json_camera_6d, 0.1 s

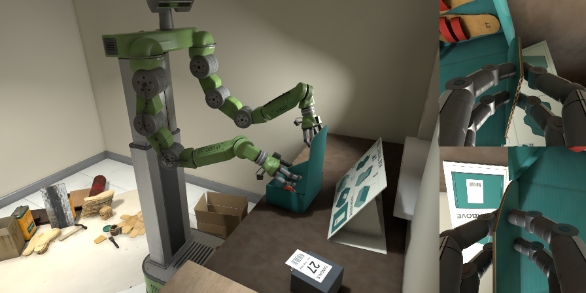R 305 129 1171, 86 51 3, 21 -41 89, 0, tips 18 -12 147, 18 2 144, -18 8 146, -18 -7 146. L 444 -1 1343, 28 96 10, 79 -29 55, 0, tips 19 11 146, 18 -3 144, -18 -10 146, -18 5 145. Base. Camera 768, -5 -91 -40
{"right": {"position": [0.305, 0.129, 1.171], "rotation": [-0.465, 0.758, 0.458, 0.208, -0.409, 0.889], "gripper": 0.000, "thumb": [0.018, -0.012, 0.147], "index": [0.018, 0.002, 0.144], "middle": [-0.018, 0.008, 0.146], "ring": [-0.018, -0.007, 0.146]}, "left": {"position": [0.444, -0.001, 1.343], "rotation": [-0.549, 0.074, 0.833, 0.788, -0.285, 0.545], "gripper": 0.000, "thumb": [0.019, 0.011, 0.146], "index": [0.018, -0.003, 0.144], "middle": [-0.018, -0.010, 0.146], "ring": [-0.018, 0.005, 0.145]}, "base": [0.000, 0.000, 0.000]}

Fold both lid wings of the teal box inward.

{"right": {"position": [0.314, 0.123, 1.190], "rotation": [-0.405, 0.694, 0.595, 0.500, -0.377, 0.780], "gripper": 0.000, "thumb": [0.018, 0.000, 0.142], "index": [0.018, -0.008, 0.139], "middle": [-0.018, -0.007, 0.140], "ring": [-0.018, 0.009, 0.138]}, "left": {"position": [0.434, 0.005, 1.331], "rotation": [-0.747, 0.167, 0.643, 0.560, -0.361, 0.746], "gripper": 0.000, "thumb": [0.018, -0.001, 0.142], "index": [0.018, 0.007, 0.139], "middle": [-0.018, 0.006, 0.139], "ring": [-0.018, -0.008, 0.139]}, "base": [0.000, 0.000, 0.000]}
